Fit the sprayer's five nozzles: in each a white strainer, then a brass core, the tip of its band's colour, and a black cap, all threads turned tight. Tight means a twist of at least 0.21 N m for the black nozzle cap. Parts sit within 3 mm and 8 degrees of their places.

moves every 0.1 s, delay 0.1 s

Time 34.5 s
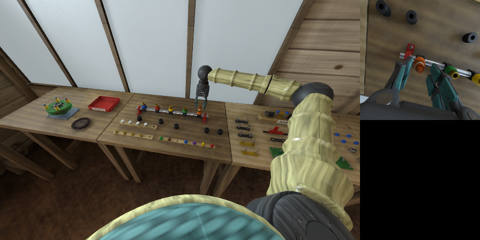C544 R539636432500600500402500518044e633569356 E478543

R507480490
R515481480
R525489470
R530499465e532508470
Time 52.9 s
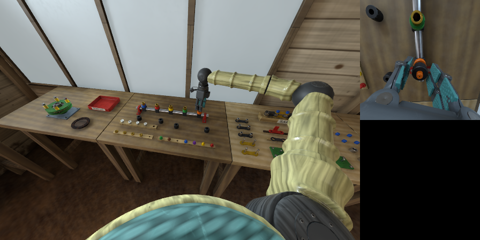C544 R539640432500600500541500591044e632568356 E478543

R500500499501448500500
R500499500500449499500
R499499500500449499500e499502501
R499499499500448500500
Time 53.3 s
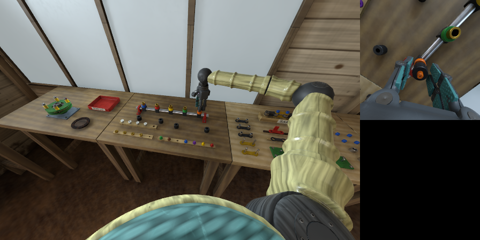C544 R539640432500600500465500594044e632569356 E478543

R500500499500448500500
R500499500501450500500
R499499500501459500500
R499500499500471500500e499503501
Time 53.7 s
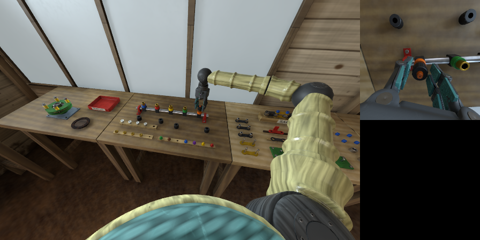C544 R539640432500600500409500542044e632569356 E478543

R499500499500484500500
hold
hold
hold
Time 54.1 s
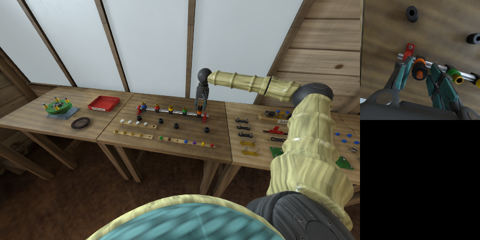C544 R539640432500600500401500515044e632570356 E478543

R500499500500510499480
R500499500500521500500
R499499499500534500500
R499500499500544500500
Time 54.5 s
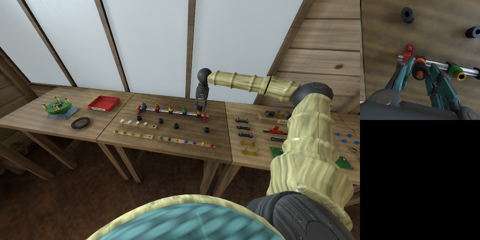C544 R539640432500600500405500530031e632570356 E478543

R499500499500549500500e500501500
R499500499500550500500
R499500499500549501500
R499500499500549501500e500500500
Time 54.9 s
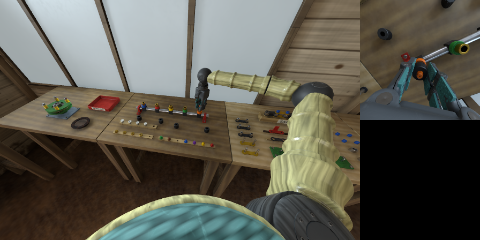C544 R539640432501600500447500585030e632569356 E478543

R499500499500550501500
R499500499500550501500
R499500499500550501500e500501500
R499500499500549501500
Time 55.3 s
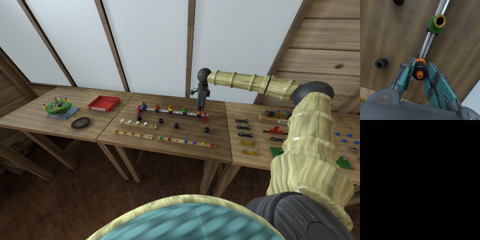C544 R539640432501600500519500598030e632568356 E478543

R499500499500549501500
R499500499500550501500e500501500
R499500499500550501500
R499500499500549501500
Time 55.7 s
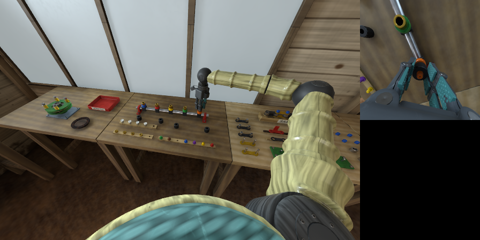C544 R539640432501600500581499558030e632568357 E478543

R499500499500549501500e502502499
R499500499500550501500
R499500499500550501500
R499500499500550501500
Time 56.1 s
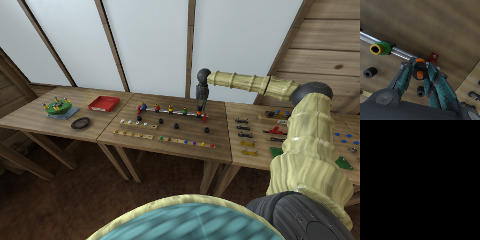C544 R539641432501600500599499487030e632569357 E478543

R499500499500549501500e501501499
R499500499500549501500
R499500499501550501500
R499500499501550501500e503501498
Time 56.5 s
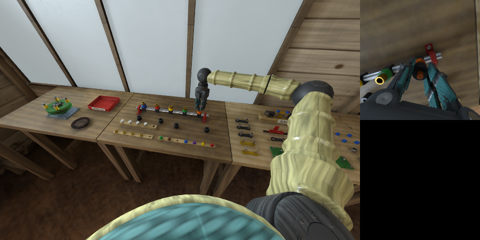C544 R539640432501600499564499423030e631568357 E478543

R499500499501550501500
R499500499500549501500
R499500499500542501500
R499500499500532500514
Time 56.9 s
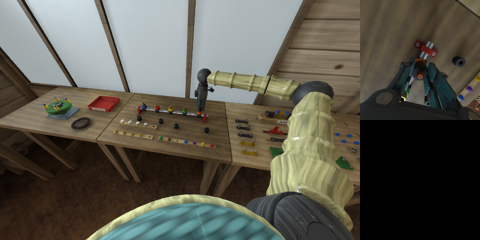C544 R539641432500600500494500400030e632568357 E478543

R499499499500511500500e500503500
R499499500501489501500
R500499500501470501500
R500499499500456500500
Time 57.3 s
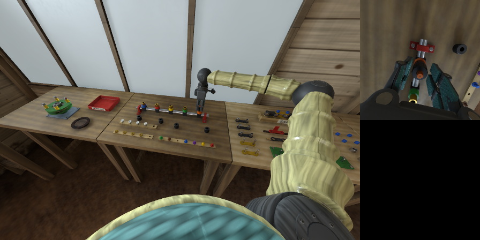C544 R539640432500600500476500403044e632568356 E478543

R499500499500450499500
R499499500500449499500e499503501
R499499500500448500500
R500500500500448500500
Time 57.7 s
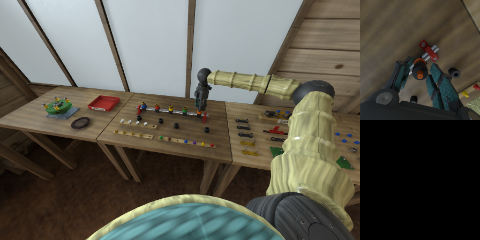C544 R539640432501600500545500411044e632568357 E478543

R500499499501448500500
R499499499501448500500
R499499499500449500500e502503499
R499500500500449500500
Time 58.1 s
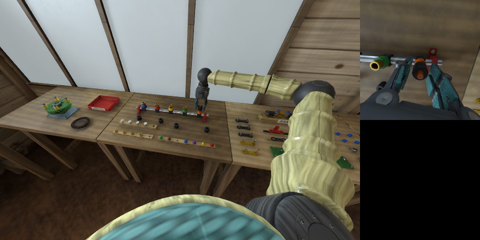C544 R539640432500600500595500469044e632567356 E478543

R500501500500448500500
R500500500500448499500
R499498499501449500500e500502500
R499499499501449500500
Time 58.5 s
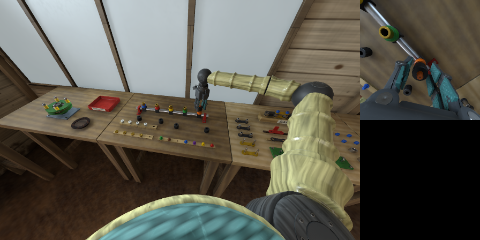C544 R539641432500600500589500545044e632569357 E478543

R500500500500448500500
R500499500500448500500
R499499499500449500500e499503501
R499499499501449499500
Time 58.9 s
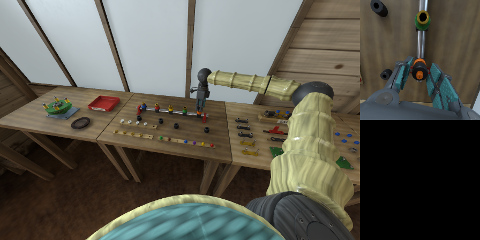C544 R539640432500600500531500595044e632569356 E478543

R500500500501448499500
R500499500500448500500
R499500499500448500500e500501500
R499500499500449500500
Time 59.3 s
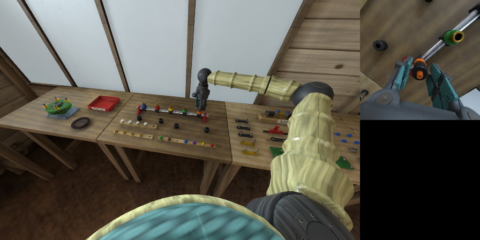C544 R539640432500600500455500589044e632569356 E478543

R500500499500449499500
R500499500500448499500e499502501
R499499500500448500500
R499500500500455500500
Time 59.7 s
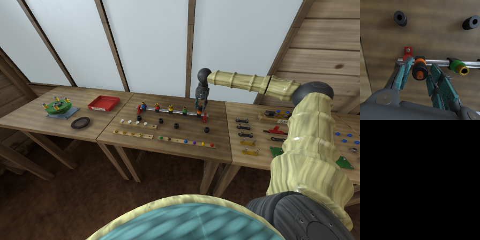C544 R539640432500600500405500532044e632569356 E478543

R500499499501465500500
R499499499501478500500
hold
hold
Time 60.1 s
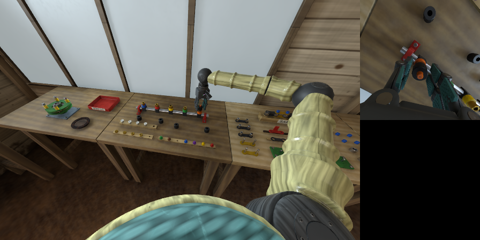C544 R539640432500600500402500479044e632569356 E478543

hold
hold
Re499492500
Re497485501
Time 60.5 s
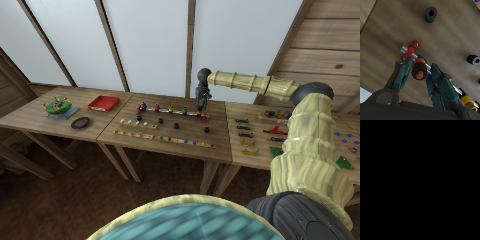C544 R539640432500600500403500478044e632569356 E478543

Re498484500
Re498486500
Re497484500
Re497485500
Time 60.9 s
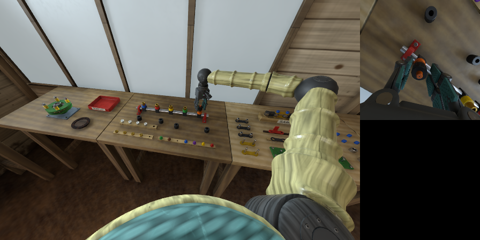C544 R539641432500600500403500478044e631563356 E478543

Re496483500
Re494481501
R499499499e494483501
Re495484500
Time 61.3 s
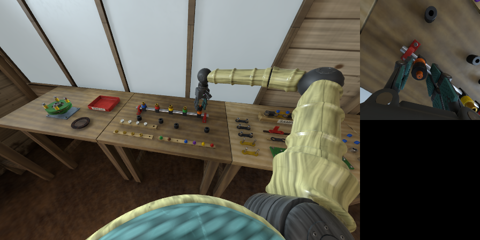C544 R539640432500600500402500478044e630555356 E478543

R499500499e493483501
Re493483501
R499499499499504500481e492481501
R500499499499513500500e494485500
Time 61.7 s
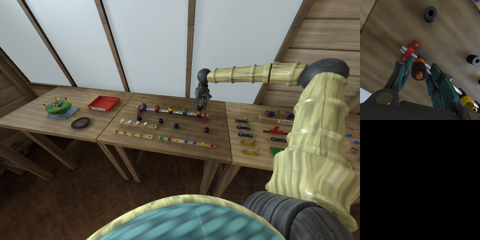C544 R539640432500600500402500479044e627548356 E478543

R500499500500526500500
R499500499500540500500
R499500499500549500500
R499500499500551500500
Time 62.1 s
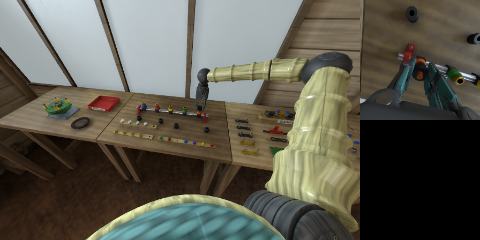C544 R539640432500600500403500525030e625543357 E478543

R499500499500552500494
R499500499500552500500
R499500499500551500500
R499500499499551500500
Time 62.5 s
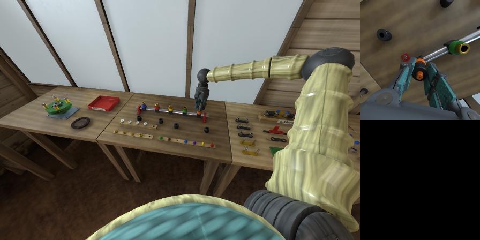C544 R539640432500600500449500586030e624540356 E478543

R499500499499552501500
R499500499500552501500
R499500498500552500500
R499500498499551500500
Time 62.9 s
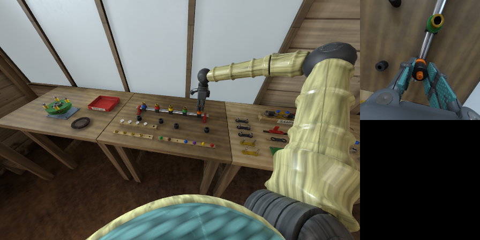C544 R539640432500600500524500597030e622536356 E478543

R499500498499551500500
R499500498499552500500
R498500498499552500500
R498501498499551500500
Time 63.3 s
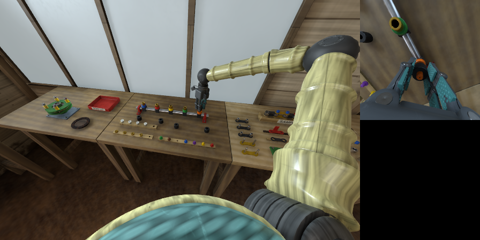C544 R539640432500600501586499552030e619532356 E478543

R498501498499548501500
R498501498499542501500
R498501497499535501500
R498501497499529501500
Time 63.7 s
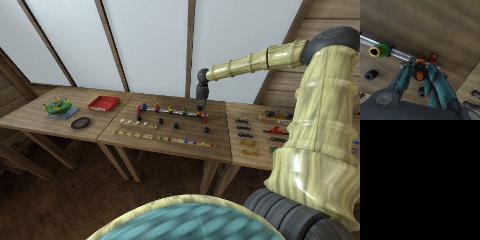C544 R539640432501600501599499486030e615527356 E478543

R498501497499523501500
R498501498499518501500
R498501498499516501500
R498501498499516501500
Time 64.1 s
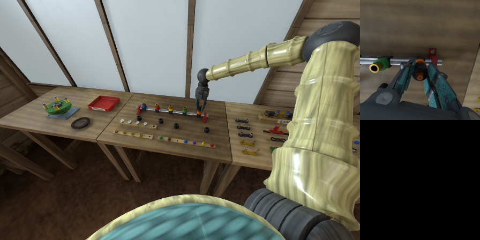C544 R539640432501600500589500454030e613524356 E478543

R498501498499516501500
R498501498500516501500
R498501497500516500500
R498501498500516500500
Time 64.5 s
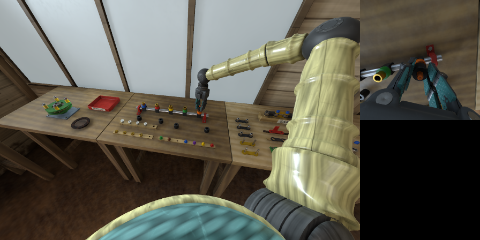C544 R540640432501600500575500434030e611522356 E478543

R497501498499515501500
R497501498499515501500
R498501498500516500500
R498501498500516500500
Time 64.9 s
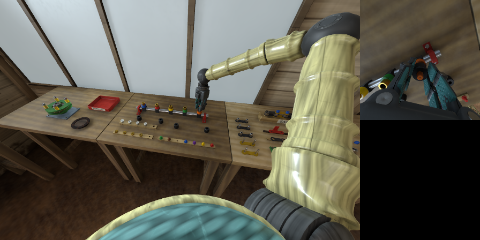C544 R539640432500600500557500418030e609520356 E478543

R497501498500516500500
R497501498499516501500
R497501498499515501500
R498501498500515500500
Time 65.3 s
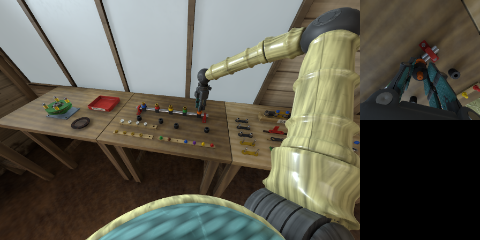C544 R539640432500600500535500406030e607517356 E478543

R498501498500516500500
R497501498500516500500
R497501498499515500500
R497501498499515500500
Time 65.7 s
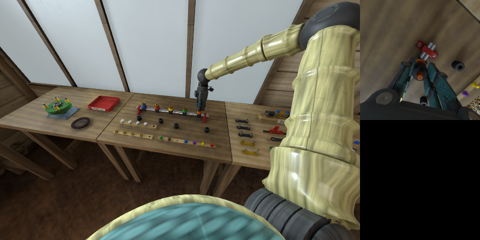C544 R539640432501600500511500401030e604514356 E478543

R497501498500516500500
R498501498500517501500
R499499499500497500500
R499499499
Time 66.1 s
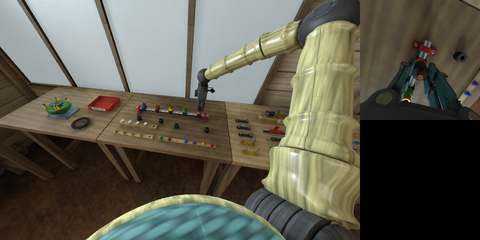C544 R540640432500600500491500400030e602512356 E478543

R499499499500494500500
hold
hold
R498499499500503500500
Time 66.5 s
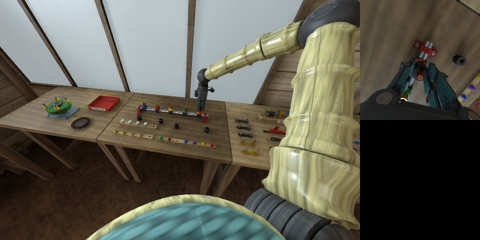C544 R540640432501600500499500400030e603513356 E478543

R498499499500508500500
R499499499500510500500
R499499499500509500500
hold
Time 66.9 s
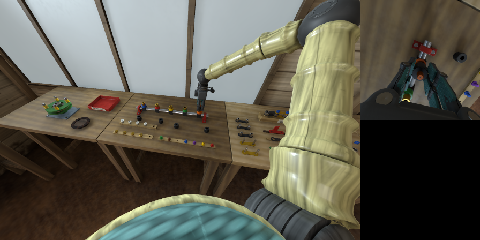C544 R540640432501600500490500401030e602512356 E478543

hold
R499499499500502500514
R499498499
hold
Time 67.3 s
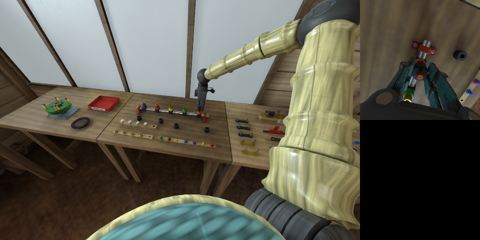C544 R539640432501600500487500401040e601511356 E478543

R499497500500500500500
R500493500
R500487500
R500481499
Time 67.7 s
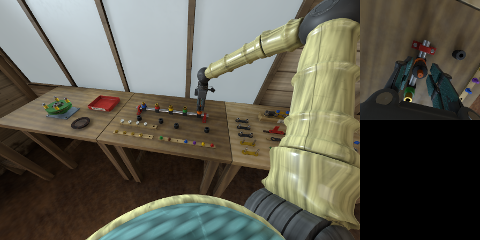C544 R539638432501600500486500401044e601511355 E478543

R496476498500499500500
R480477494500493500500
R463481490500486500500
R453488488500483499500
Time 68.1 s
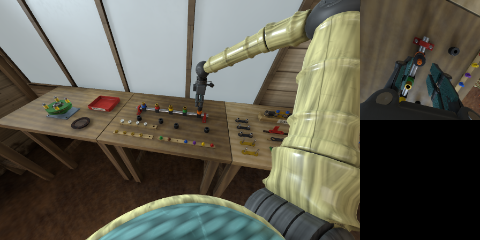C544 R534629431500600500494501400044e601507353 E478543

R451494487500483500500
R451498487499483500500
R452500487499482500500
R451503487500482501500
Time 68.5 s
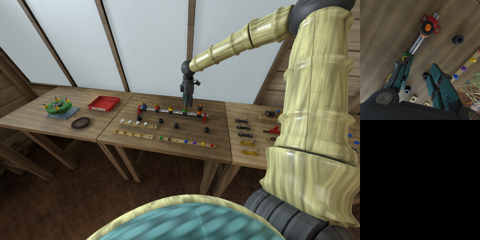C544 R512626426501600500520500402044e590505356 E478543

R450505487500483501500
R451507487500483501500
R451508488500483501500
R452509488500483501500
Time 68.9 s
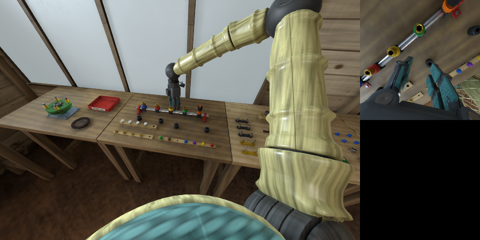C544 R491629420501600500545500411044e577506361 E478543

R453510488500483500500
R453512488500483500500
R453514488500483501500
R454516488500483501500
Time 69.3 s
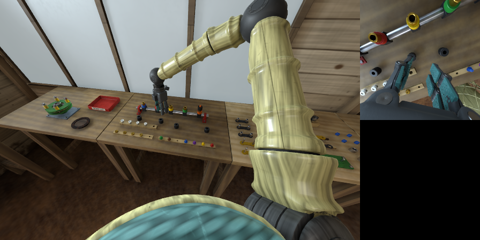C544 R470634415501600500567499426044e562510366 E478543

R455517488500483501500
R457519489500483501500
R461521490500483501500
R469521492500483501500
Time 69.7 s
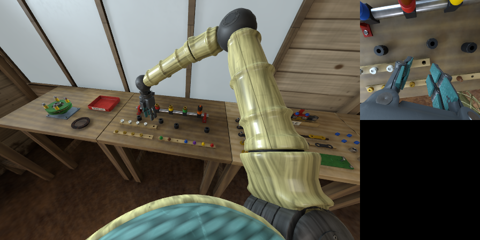C544 R451642410501600499584499446044e547518371 E478543

R478520494501483501500
R486515496501483501500
R492510498500483500500
R496506499500488500500
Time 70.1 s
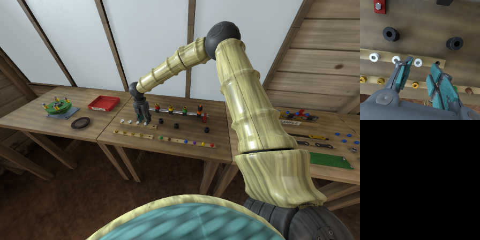C544 R442650407500600500595500469044e538526374 E478543

R498503500500493501500
R499501499
hold
R500501500
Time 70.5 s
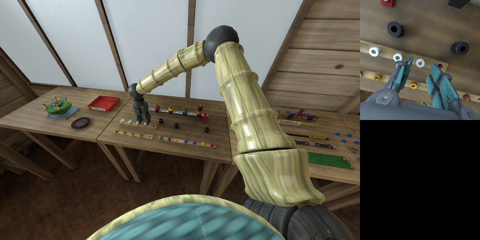C544 R441651407500600500598500479044e538528375 E478543

hold
hold
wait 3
R501500500
hold
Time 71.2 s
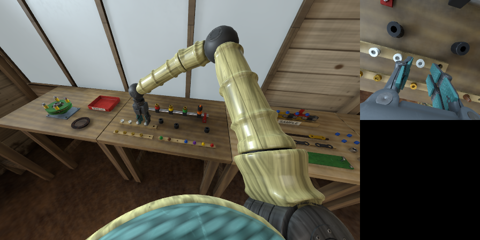C544 R441651407500600500598500478044e538528375 E478543

hold
hold
R500500502
R500502504501500499500
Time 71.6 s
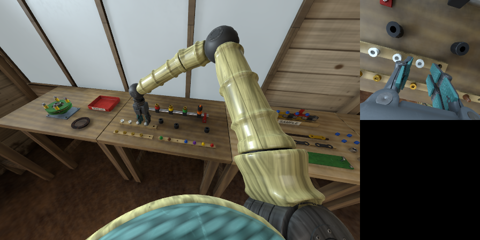C544 R441651407500600500598500478044e538528375 E478543

R500504504
R500506503
R500508502
R500509501
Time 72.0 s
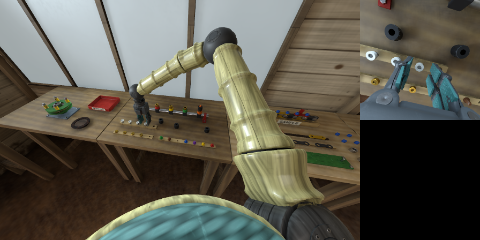C544 R441654409501600500598500478044e537529375 E478543

R500507501
R500504500
hold
hold
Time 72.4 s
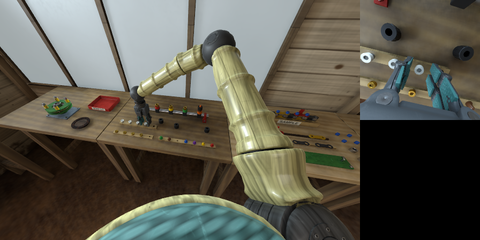C544 R441656409501600500598500478044e536531376 E478543

R499500500500500500470
hold
hold
hold
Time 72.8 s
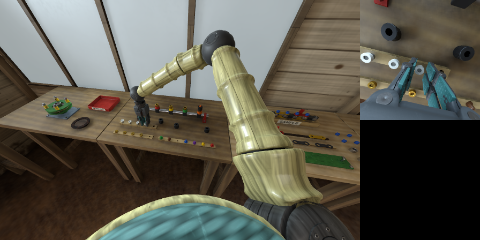C544 R441656409501600500598500478019e536532376 E478543

hold
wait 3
R500495500
R500490500
R500482499
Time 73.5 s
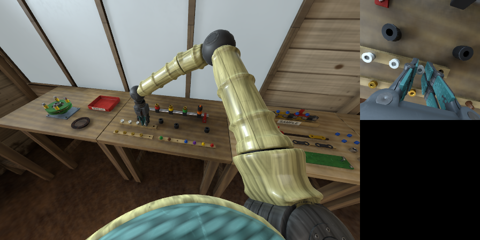C544 R441655409500600500598500478019e536531376 E478543

R502474500
R513464504
R525459509499499500500
R536461513
